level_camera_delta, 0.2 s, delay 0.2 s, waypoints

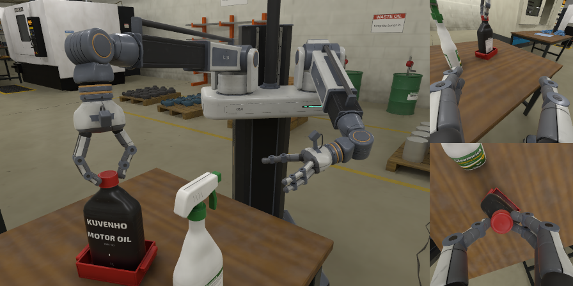R -220 257 524, 5 98 -17, -85 -4 -53, 31, tips 0 -25 145, 12 23 146, -12 23 146. L 161 345 701, -95 23 -19, -19 -1 98, 126, tips 0 76 145, 12 -74 147, -12 -74 147. Camera 489, -1 35 94, 100 2 0

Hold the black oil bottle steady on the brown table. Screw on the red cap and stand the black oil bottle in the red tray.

R500501500500500500515t500491500i500510500m500510500 L500500500t500500500i500500500m500500500
